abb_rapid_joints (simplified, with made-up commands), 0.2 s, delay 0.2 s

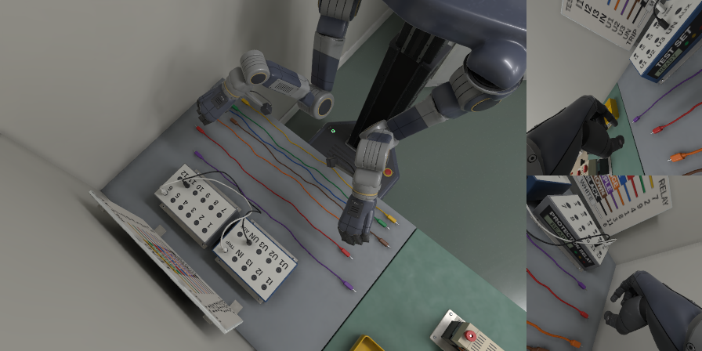R joints -22 39 34 109 -32 -90 -36, 524 -320 167, 6 -44 -89, 100 -4 9, 9, tips 15 29 124, 15 64 125, 6 43 74, -10 40 66, -21 39 59. L joints -38 39 29 108 -48 -93 -18, 515 224 167, 4 44 -90, -99 -12 -10, 9, tips 15 -30 124, 15 -64 125, 7 -43 74, -10 -40 66, -21 -39 59. Torso joints 614. Base. Camera 765 182 1082, -22 -26 -94, -68 73 -5
T_ROB_R: MoveAbsJ [-21.9,39.4,33.6,109.3,-31.7,-90.2,-36.3], v10, fine, tool0;
T_ROB_R: g_MoveTo 9.3;
T_ROB_R: Set_thumb [15.4,29.4,123.9];
T_ROB_R: Set_index [15.2,64.1,125.4];
T_ROB_R: Set_middle [6.3,43.2,74.0];
T_ROB_R: Set_ring [-9.7,40.3,65.8];
T_ROB_R: Set_little [-21.2,38.7,59.3];
T_ROB_L: MoveAbsJ [-37.6,38.6,29.4,108.2,-47.6,-93.0,-18.2], v10, fine, tool0;
T_ROB_L: g_MoveTo 8.8;
T_ROB_L: Set_thumb [15.2,-29.8,124.3];
T_ROB_L: Set_index [15.2,-63.9,125.3];
T_ROB_L: Set_middle [6.5,-43.2,74.0];
T_ROB_L: Set_ring [-9.7,-40.2,66.0];
T_ROB_L: Set_little [-21.1,-39.0,59.4];
Set_torso [614.4];
Set_base [0.0,0.0,0.0];

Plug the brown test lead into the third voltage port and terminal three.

T_ROB_R: MoveAbsJ [-29.4,15.8,31.3,119.2,-35.3,-82.9,-30.9], v500, fine, tool0;
T_ROB_R: g_MoveTo 8.8;
T_ROB_R: Set_thumb [15.6,29.7,123.7];
T_ROB_R: Set_index [14.8,63.7,125.2];
T_ROB_R: Set_middle [6.6,43.6,73.5];
T_ROB_R: Set_ring [-9.7,40.4,65.9];
T_ROB_R: Set_little [-21.0,38.6,59.3];
T_ROB_L: MoveAbsJ [-39.0,16.6,29.8,118.1,-46.0,-87.8,-21.1], v500, fine, tool0;
T_ROB_L: Set_thumb [15.7,-29.7,124.4];
T_ROB_L: Set_index [15.3,-64.1,125.4];
T_ROB_L: Set_middle [6.4,-43.6,73.5];
T_ROB_L: Set_ring [-9.8,-40.2,65.5];
T_ROB_L: Set_little [-20.9,-39.0,59.4];
Set_base [0.1,0.0,0.0];
